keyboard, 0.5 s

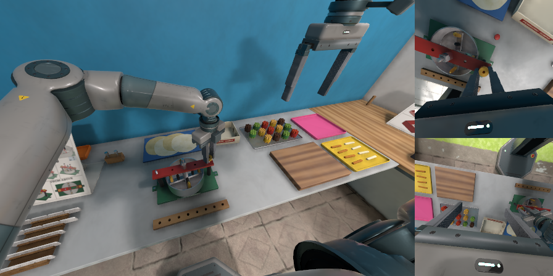R 300 180 406, 0 100 0, -96 0 -28, 128. L 7 460 388, 1 100 0, 70 -1 71, 27. Base. Camera 599, 0 67 75, 100 0 0

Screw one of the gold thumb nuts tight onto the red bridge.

L> d1 f6 x10
